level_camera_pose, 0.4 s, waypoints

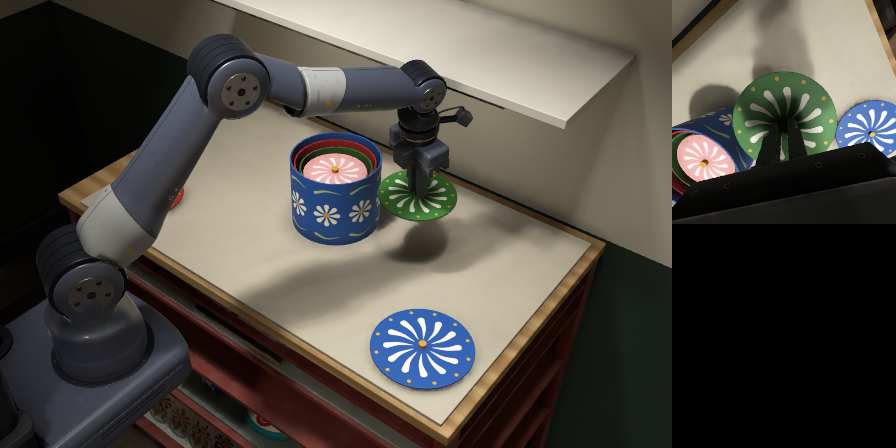R 151 855 1139, 6 99 10, 58 4 -82, 12. Base. Camera 1038, 0 64 77, 100 0 0
R538714535506599510558504418012 B500500500

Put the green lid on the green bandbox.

R511708557506599510569503428007
